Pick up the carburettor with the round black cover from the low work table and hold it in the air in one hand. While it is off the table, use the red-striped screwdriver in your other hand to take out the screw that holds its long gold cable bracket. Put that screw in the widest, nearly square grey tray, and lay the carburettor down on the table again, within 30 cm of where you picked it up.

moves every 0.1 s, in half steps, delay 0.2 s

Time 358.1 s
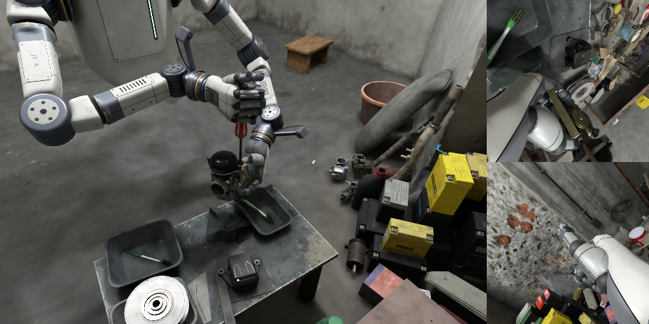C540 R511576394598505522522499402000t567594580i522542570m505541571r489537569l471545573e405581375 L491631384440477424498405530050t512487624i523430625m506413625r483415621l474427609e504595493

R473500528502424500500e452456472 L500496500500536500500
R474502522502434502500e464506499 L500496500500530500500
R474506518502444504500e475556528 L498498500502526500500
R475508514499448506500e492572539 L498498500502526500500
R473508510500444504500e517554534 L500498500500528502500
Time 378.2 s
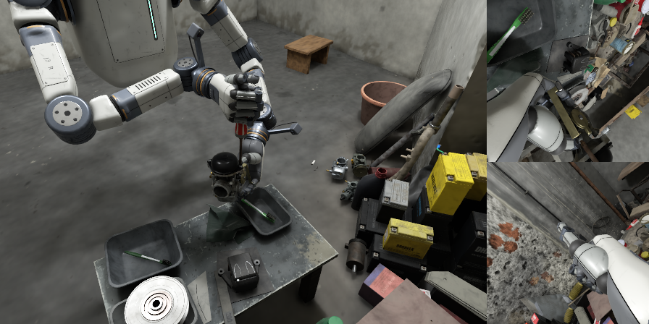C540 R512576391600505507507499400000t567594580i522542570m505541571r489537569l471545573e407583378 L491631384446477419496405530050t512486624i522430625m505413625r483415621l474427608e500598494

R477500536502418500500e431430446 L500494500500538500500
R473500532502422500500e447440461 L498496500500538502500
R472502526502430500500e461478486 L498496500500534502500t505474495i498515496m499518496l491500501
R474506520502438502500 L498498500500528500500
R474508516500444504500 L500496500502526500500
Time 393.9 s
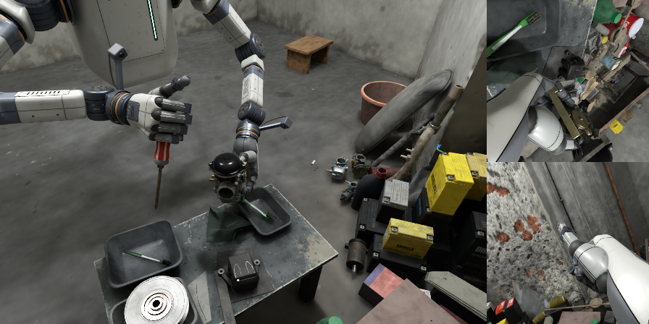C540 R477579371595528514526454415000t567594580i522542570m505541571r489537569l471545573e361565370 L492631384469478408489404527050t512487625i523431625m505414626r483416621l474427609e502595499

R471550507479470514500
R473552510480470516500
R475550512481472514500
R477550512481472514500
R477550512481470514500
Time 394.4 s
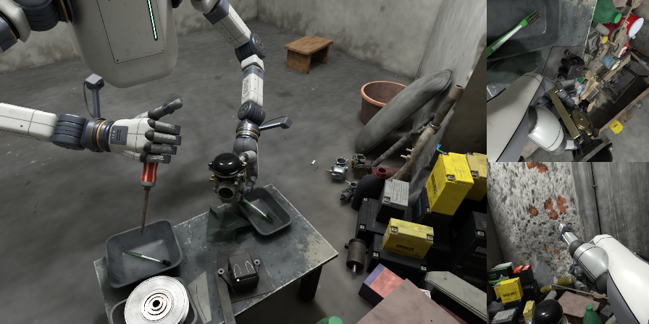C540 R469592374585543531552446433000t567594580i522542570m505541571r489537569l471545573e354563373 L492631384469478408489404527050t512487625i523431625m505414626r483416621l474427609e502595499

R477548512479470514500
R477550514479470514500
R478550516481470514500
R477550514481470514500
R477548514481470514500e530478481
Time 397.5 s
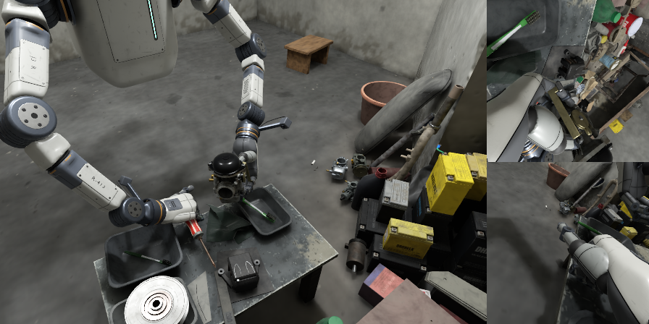C540 R456674396508595532585477548000t567594580i522542570m505541571r489537569l471545573e396580373 L492631384469477408488405527050t512487625i523431625m505414626r483416621l474427609e502595498

R503526506 L500494500500504502500
R503526506498500500500 L498490502500506500500
R504520504 L500486502500508500500
R502514502 L498484504500512500500
R500508500 L500482504500514500500
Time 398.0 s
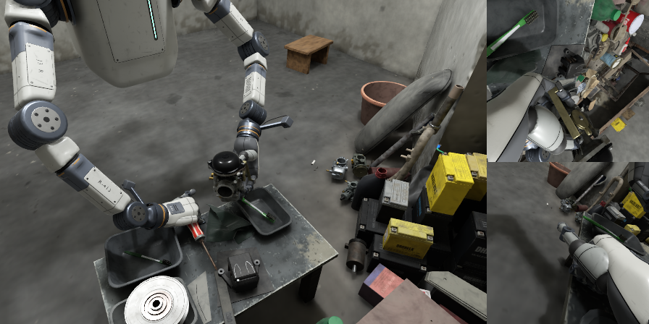C540 R457679397508595531585477548000t567594580i522542570m505541571r489537569l471545573e398584376 L492629384466478409489404527050t512487625i523431625m505414626r483416621l474427609e504593498

Rr500501496 L495478506498516502500
Ri500501497m500501497r500501497l500499498 L495476506498518502500
Ri500504499m500505499r499505499l500500494 L495474508500520500500
R500500500502500500500i500506502m500507503r499508505 L497470508500520500500
Ri501508504m500509505r499508503l500501492 L495470508500524502500
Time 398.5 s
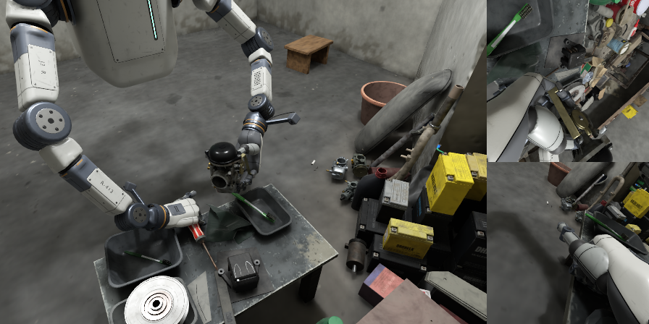C540 R457681398509595530585477548000t567594580i522542571m505541572r489537569l471544572e399586377 L490624386451478416493404529050t512487625i523431625m505414626r483416621l474427609e508590499

Ri501507503m500508505r500510505l500502493 L495468508500526502500
Rt498501500i501506501m500507503r500508502l499502492 L497466510498526500500
Ri500507503m500508506r500510504l499504494 L497466510498526500500
Rt498502500i500507503m500507505 L495464510500528502500
Rt498501500i500509506m500509508r499507504l499504496 L495462510500528502500t504473495l493501500
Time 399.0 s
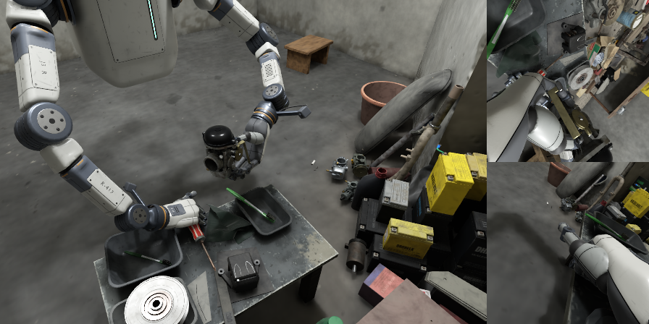C540 R457681398509595531585476548000t565595580i523551576m505552579r488549576l471546571e399586378 L489616390432478430500405530050t512487625i523431625m505414626r483416621l474427609e512587497

Rt498501500i500507505m501503504r499505503 L495462512500530500500
Rt499500500i500506506m500500503r500505505l499504496 L495464512500530500500
R500498500t498501500i500499502m500498501r500503504l500503495 L495462510500530502500
Ri500498502m500499503r500500505l500503496 L495464510500530502500
R500498498t499501500i500497501m500500504r500497502 L493462511500530500500
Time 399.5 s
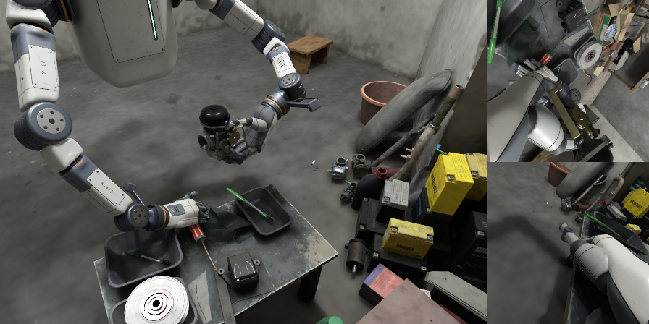C540 R457681398509595531585476548000t564596580i523560584m505558586r488557582l471549573e399586378 L487607393417478449508404529049t512487625i523431625m505414626r483416621l474428609e516584493

R500496500i500499503m500502505r500497503l499503498 L495464512500528500500
Rt501499500m500503505l500502498 L495466510500526502500
R500498500t501499500i500502504m500504506r500501504l500503499 L495466510500526502500
R500496498m500502503l501501500 L495466510500526502500
R500496500i500503504m500503504r500503504l501502501 L495470508500524500500
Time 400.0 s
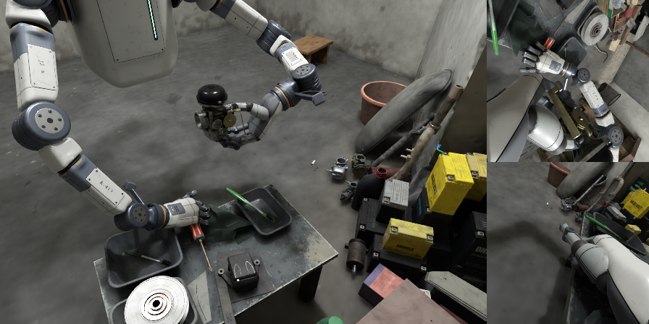C540 R457680398509595531585476548000t564596580i523558588m505560593r488555587l470553574e398586377 L485597397406478475516405525049t513487625i523431625m505414626r483416621l474428609e519581483

R500496500m500502501l501501502 L495472508498522500500
R500496500i500503504m500503503r500503504l501502502 L495474508500522502500
Rl500502503 L497474508500520502500
R500496500i500504504m500504504r500504504l500503505 L497478506500516500500
Ri500503502l500502503 L497482506500514500500
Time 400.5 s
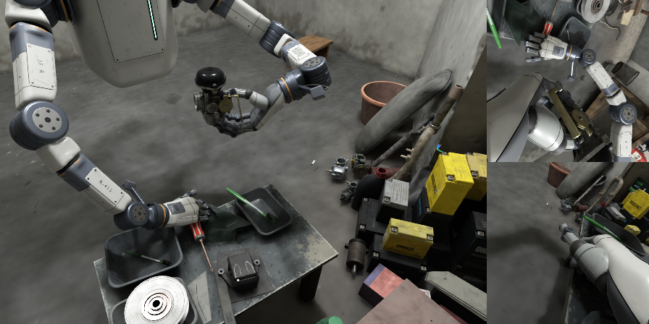C540 R457679398509595531585477548000t564596580i523561593m505563597r488558592l471555578e398585376 L484590400403477494521405522049t513487625i523431625m505414626r483416621l474428609e521579477

R500496500i500504503m500505504r500505504l500504505 L496486504500512502500t502473495l493500500
Rl499502503 L498486502500508502500
R500496500i500504503m500505504r500504504l499502504 L500490502502506500500
Rr500503502 L500492502502504500500
Rl499500501
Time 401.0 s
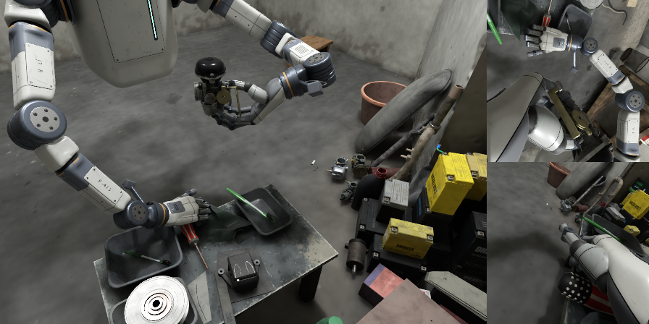C540 R457678398509595531585476548000t564596580i523567597m505570603r488565598l470560585e398584376 L484586402403478505523405519049t512487625i523431625m505414626r483416621l474427609e521578471

Ri500501501
R500498500
hold
hold
hold
hold
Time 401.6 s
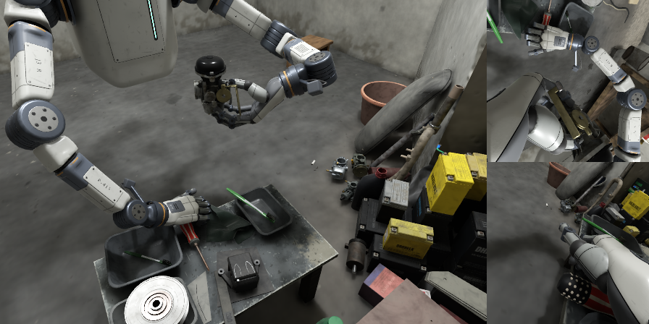C540 R457678398509595531585477548000t564596580i523569599m505572605r488567599l469560586e397584375 L484586402403478506523405519049t512487625i523431625m505414626r483416621l474427609e521578471

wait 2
R504490502
R506476505 L498498502500502500500
R506464505
R506454503 L500498500
R502434500
R498418500
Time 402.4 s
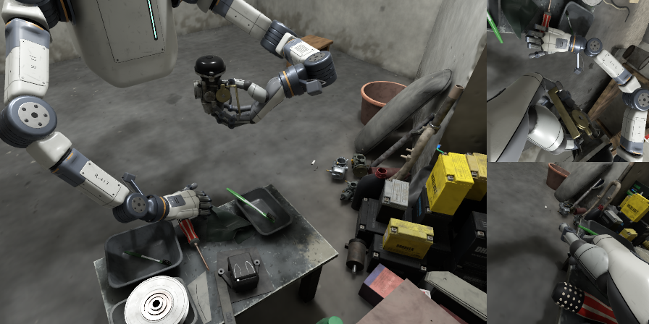C540 R458672398509595531585477548000t564596580i523569599m505572605r488567599l469560586e396580372 L484586402403478507523405519049t512487625i523431625m505414626r483416621l474427609e521578471

R494406497
R494408497
R496440498
hold
R500500502
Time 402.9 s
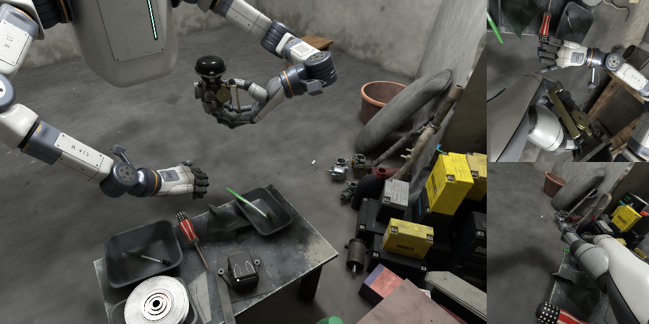C540 R457649397509595530585477548000t564596580i523569599m505572605r488567599l469560586e389560363 L484586402403478507523405519049t512487625i523431625m505414626r483416621l474427609e521578471

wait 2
R500500500
Rt503498501i500501503m500499500
Rt511479514i498507515m500493496r500497499l501499499
Rt506447533i496521524m500482490r500487493l502493496
Rt478419542i494531520m500477478r501478480l505485491
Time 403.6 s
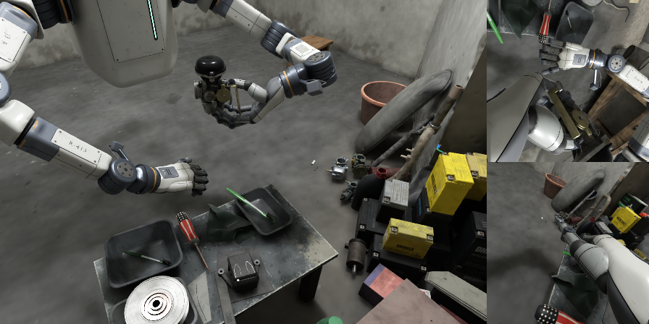C540 R457649398509595531585477548000t566594581i523570601m505571605r488567599l469560586e390560363 L484586402403478507523405519049t512487625i523431625m505414626r483416621l474427609e521578471

Rt443412530i494528509m501480475r503478471l507481483
Rt450440514i498513502m501488481r502486475l508487479
Rt465469500i498505499m501495491r501493488l506494484
Rt488488497m500498496r500499495l502498491
Rt493495498r500500498l501500496
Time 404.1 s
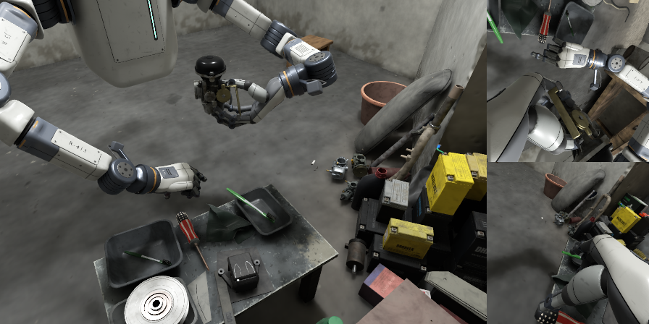C540 R457649398509595531585477548064t525495625i516605624m506544577r490541569l477540566e390560363 L484586402403478507523405519049t512487625i523431625m505414626r483416621l474427609e521578471

Rl501500498
R502492496506502499500t498511501i500488501 L498498500
R507480489520506500500t499516501
R510472483530510501500t500516501i500488500 L494498501
R512470483530510501500t500512500i500490499 L492498501
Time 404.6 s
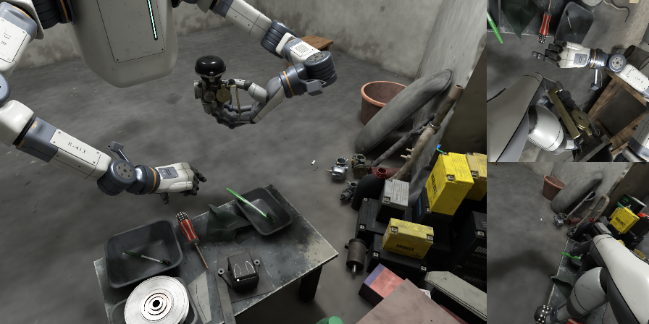C540 R458647397509592537586474545056t515497624i515594626m506543574r490540566l479539559e389561363 L484586402403478507523405519049t512487625i523431625m505414626r483416621l474427609e521578471

R510470483530510501500t500513500i500489500 L490498501
R512470483532510499500t500514500i500487500 L488498501
R510472483532510499500t500512500i500487500 L484498501
R511472485530510501500t500510500i500488500 L484498501
R511470485530510501500t500508500i500489500 L484500503
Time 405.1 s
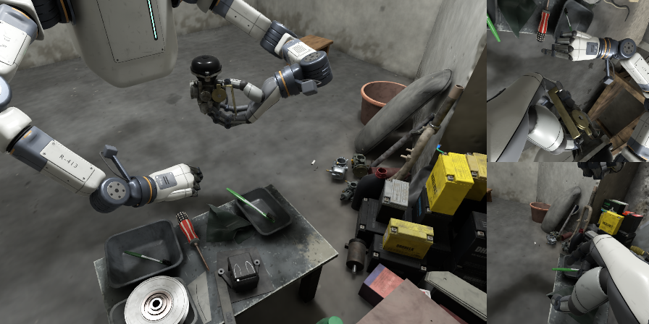C540 R460639393514580559589464529030t515516624i515579625m506543574r490540566l479539559e389563363 L481586403403478507523405519049t512487625i523431625m505414626r483416621l474427609e521578472

R509472485532508501500t500508500i500496500 L482498502
R509472485532508501500t500503500i500495500 L484498503
R511472485530510499500t500504500 L484498501
R511472487530510499500t500504499i500493499r500500499 L486500501
R509472485532510501500t500501500i500499500 L488498501e504496504
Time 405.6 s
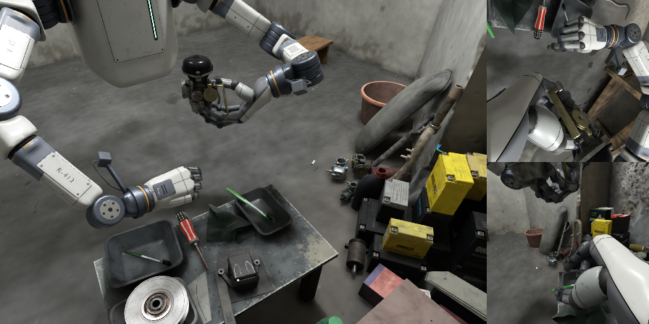C540 R464630389520557579591458507014t515526625i515567626m506543574r490540566l479539559e391567365 L476586403403478507523405519049t512487625i523431625m505414626r483416621l474427609e520579473

R509472485532510501500t500501500 L492498501
R509474487530510501500
R509474487530510501500 L496498500
R511472487530510501500
R511472487532510499500
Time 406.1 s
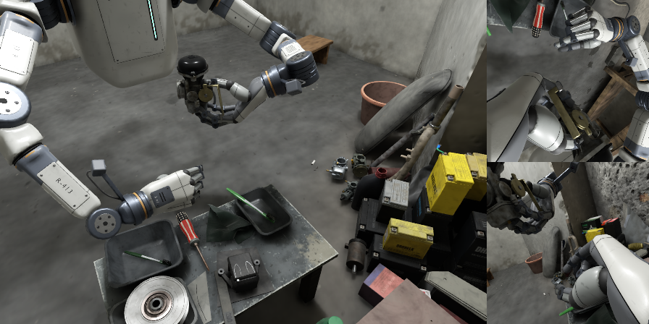C540 R466622386527535590591459489011t515529624i516565625m506543574r490540566l479539559e392571367 L474586403403478507523405519049t512487625i523431625m505414626r483416621l474427609e521579473

R509474487530510499500
R509474489530510501500e504504502
R509472489532510501500e502502502
R513468491532510501500e496504502
R515466493530508501500
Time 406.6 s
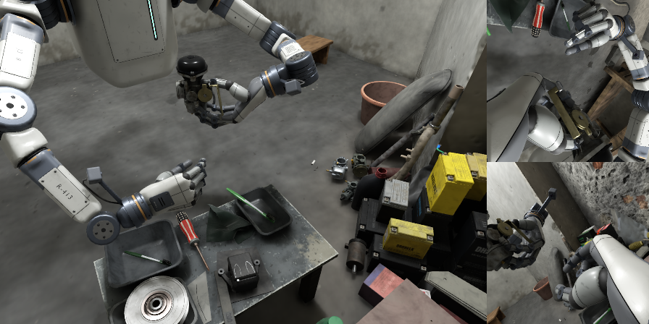C540 R470613382536505593588467467011t515529624i516565625m506543574r490540566l479539559e393574368 L474586403403478507523405519049t512487625i523431625m505414626r483416621l474427609e521579473

R518462500530508501500
R525454510528510501500
R528452521520508500500
R526458528510504499500
R522468528
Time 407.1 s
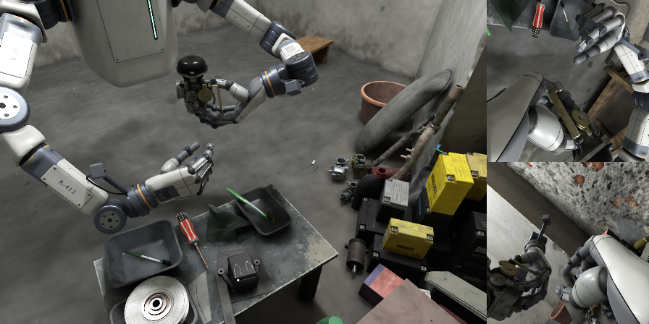C540 R476601383544482588585477453011t515529624i516565625m506543574r490540566l479539559e389573367 L474586403403478507523405519049t512487625i523431625m505414626r483416621l474427609e521579473

R518474524
R511484515
hold
hold
hold
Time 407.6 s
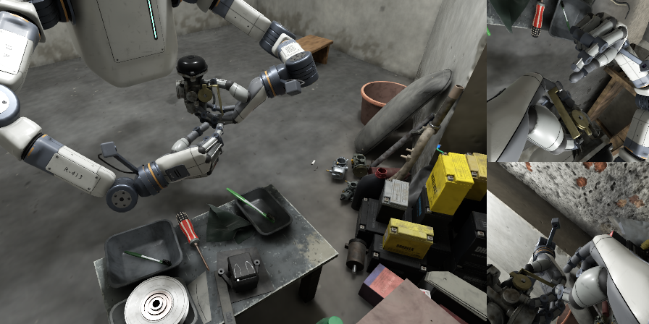C540 R480595389544481588585478452011t515529624i516565625m506543574r490540566l479539559e388571367 L474586403403478507523405519049t512487625i523431625m505414626r483416621l474427609e521579473

R504492504496492504500t500503499i500497499
R507484509491484509500t501511497i501489497m500500498r500500499l500500499
R509482511491480511500t500504499i500496499m500501500r500500501l501500500
R509484511491480511500t501511497i501489497m500500498r500500498l500500499
R509482511491480511500t499497502i499503502m500500501r500500501l500500501
R511482515491482509500t500503499i500497499m500500499r500500499l500500499
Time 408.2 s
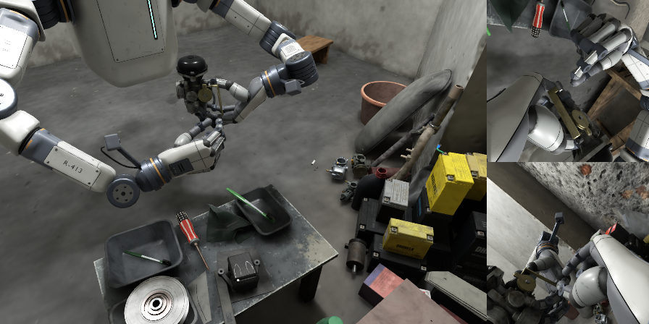C540 R481592391534488593591481464001t516535623i516559624m506544573r490540566l479539559e391565364 L474586403403478507523405519049t512487625i523431625m505414626r483416621l474427609e521579473

R510488521493488505500t499493502i499506502m500500502r500500501l501500501
R508494525498494504500t500496501m500500501
R506496523
R504498518500498500500
R503498516
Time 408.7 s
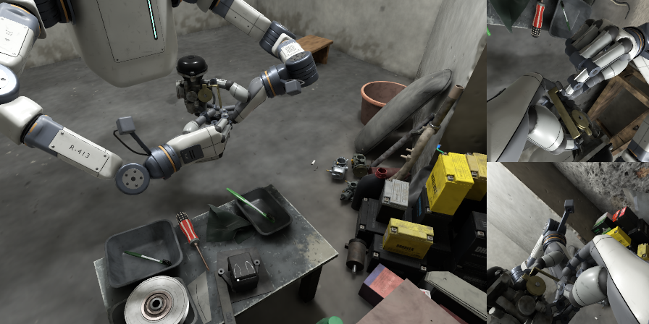C540 R483589396524495597596485476004t515533624i516560625m506544574r490540566l479539559e395560363 L474586403403478507523405519049t512487625i523431625m505414626r483416621l474427609e521579473

R503500516
R503500508
hold
hold
hold
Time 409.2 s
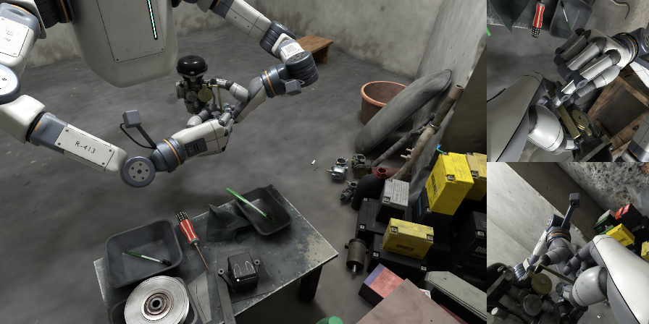C540 R484589399523495597596485476005t515532624i516561625m506544574r490540566l479539560e395560363 L474586403403478507523405519049t512487625i523431625m505414626r483416621l474427609e521579473

Rt500505500i500496500
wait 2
Rt500504500i501496500
Rt500504500i501496500
hold
Rt499504500i500495500
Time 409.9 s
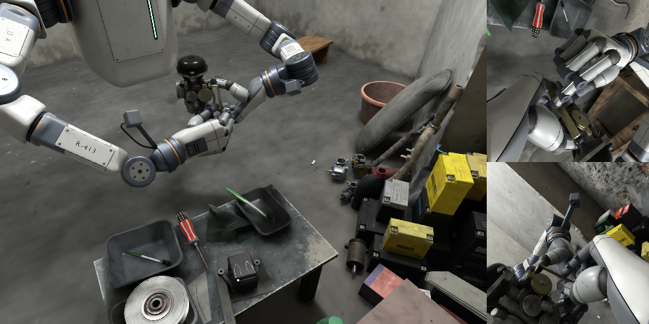C540 R484589399523495597596485476000t515537624i516557625m506544574r490540566l479539560e395560363 L474586403403478507523405519049t512487625i523431625m505414626r483416621l474427609e521579473

Rt500502499i500497499
Rt501510496i502489495m500500498r500500498l500500498
Rt502518492i503482491m500500497r500500497
Rt503521491i504481490m500500497l501500497
Rt502520492i502480490m500500497r500500497
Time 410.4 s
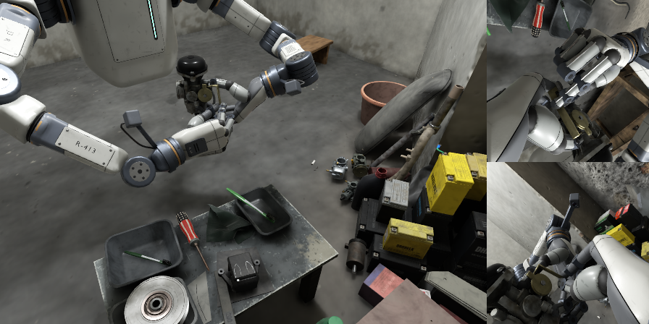C540 R484589399523495597596485476000t515540624i516553626m506544574r490540566l479539559e395560363 L474586403403478507523405519049t512487625i523431625m505414626r483416621l474427609e521579473

R498498502500500500500m500500497r500500497l501501497
Rt502519492m500500497
Rm500500497r500500497l500500498
R500498500m500500497l500500498
R500496500m500500497r500501497l500500498
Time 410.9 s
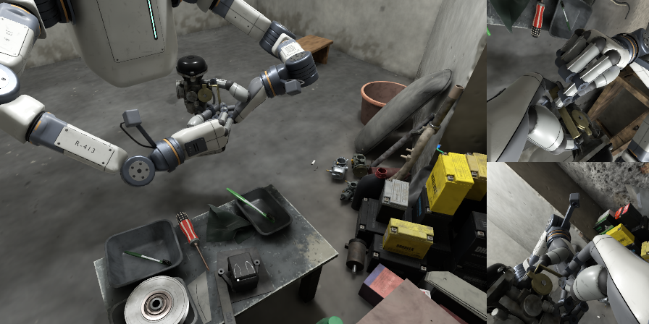C540 R484589399523495597596485476000t515542624i516553625m506544569r490540561l479540555e395560363 L474586403403478507523405519049t512487625i523431625m505414626r483416621l474427609e521579473

R500494500
R500492500m500500497r500501498l500501498
R500490500
R500490502
R500490502m500501499r500501499l500501499
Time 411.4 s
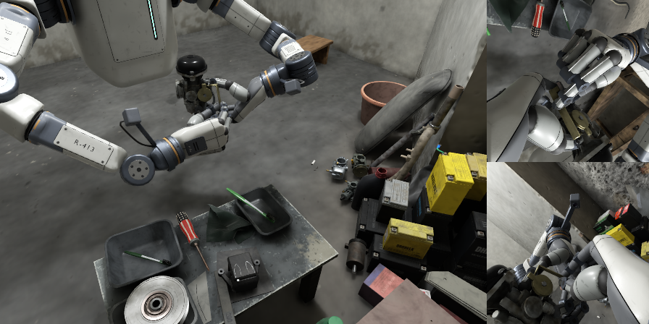C540 R484588399524495597596486476000t514542623i516553625m506544565r490541558l479540552e395560363 L474586403403478507523405519049t512487625i523431625m505414626r483416621l474427609e521579473

R500490502
hold
Rt505518493r499501499
hold
hold
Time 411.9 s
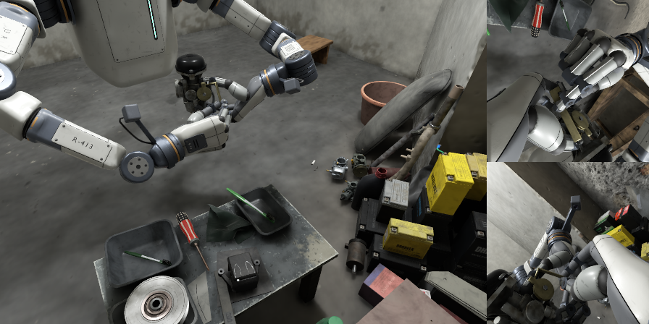C540 R484587399524496597596486476000t513543623i516553625m506545563r490542556l478542551e394559363 L473586403403478507523405519050t511487624i522432625m505414626r483416621l474427609e521579473

R500498500
R502500498
R504500498
R504502498
R504502498
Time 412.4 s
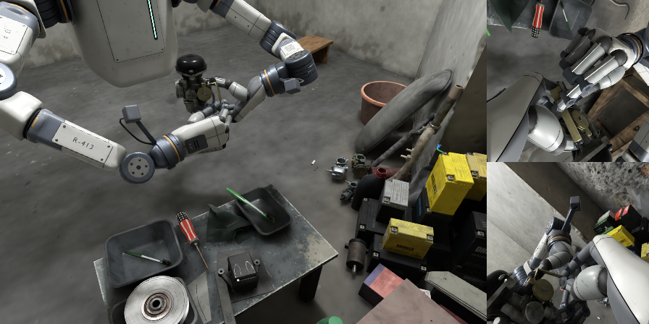C540 R484587399524495597596486476000t514543623i516553625m506545563r490542556l478542551e395559363 L474586403403478507523405519050t511487624i522432625m505414626r483416621l474427609e521579474

R504502496
hold
Rt506518492r500501500
R500502500
hold
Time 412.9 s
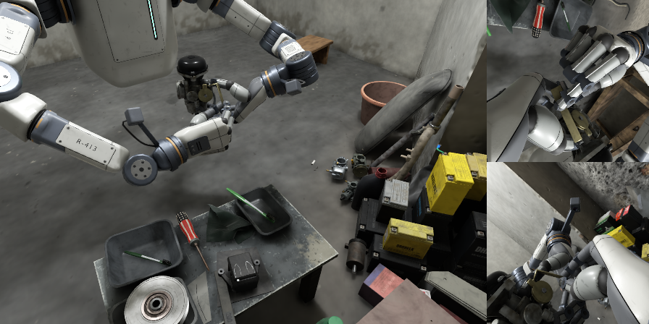C540 R485587398523495597596485476000t514542624i516553625m506545563r490542556l478542551e396559363 L474586403403478507523405519050t511487624i523431625m505414626r483416621l474427609e521579473

hold
hold
Lt504478497i498510498m500514497r505505499l494500501
Lt504481497i498508498
Lt504484499i498507499m500513498r505504499l495500500
Lt503486499i498506499m500512498l495501500
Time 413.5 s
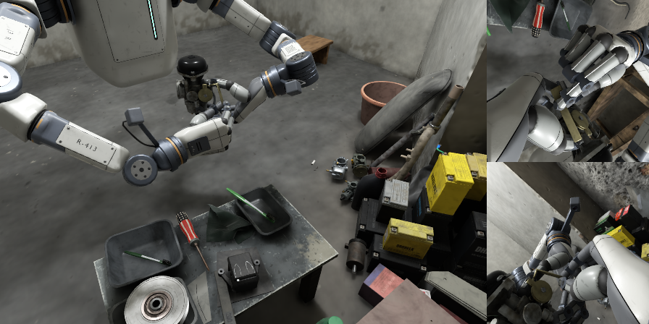C540 R485588398523495597596485476000t515542624i516553625m506545563r490543556l478542551e396560363 L474586403403478507523405519050t512487624i523431625m505414626r483416621l474427609e521579473

Lt502487499i498505499
Lt502488499
Rt505522490i505477489 Lt502489499i498505499r505503500
R500500500502500500500t506527487i506473486 Lm499512498
R502500500504500500500t506528486i506472485 Lt502490499i498504499
R502500500510500499500
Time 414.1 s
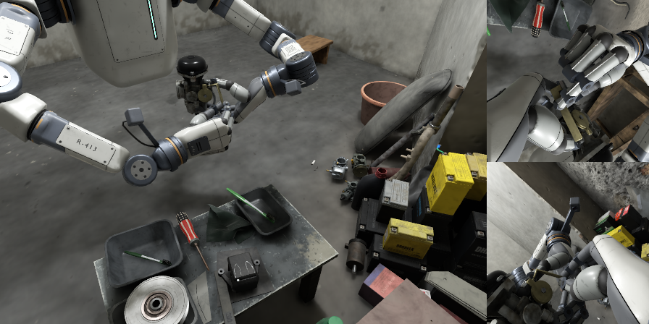C540 R485588398523495597596485476000t515542624i517553625m506545563r490543556l478542551e396560363 L474586403403478507523405519051t513487625i523431625m505414626r483416621l474427609e521579473

R500502500514500499500 Ll496500500
R500502500514500499500e512510503
R502500500514500499500 Lm500511498
R502500500516500499500 Ll496501500
R502502500516500499500
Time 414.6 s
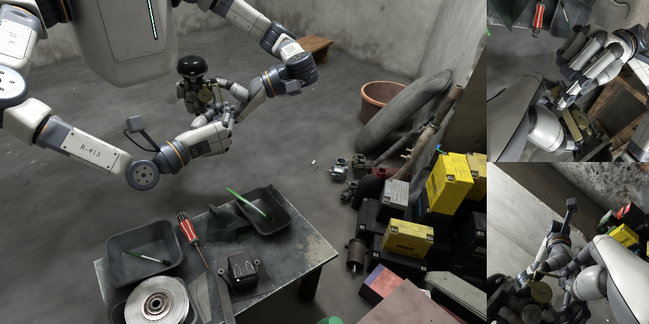C540 R486588398523485596596487475000t515542624i517552625m506545563r490543556l478542551e398562364 L474586403403478507523405519051t513487624i523430625m505414626r483416621l474427609e521579473

hold
R500500500
hold
hold
R496500498502510500500
